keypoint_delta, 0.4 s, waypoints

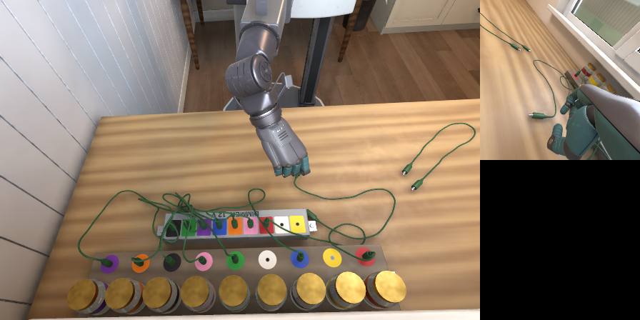R 87 530 336, 4 100 4, 59 1 -81, 7, tips 17 29 104, 18 66 105, 6 36 87, -8 32 78, -18 32 70. Base. Camera 582, -4 83 56, 100 5 0

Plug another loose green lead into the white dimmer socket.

R500504481497499513514499518t499500500i500500500m500500499r500500500l500500501 B500500500
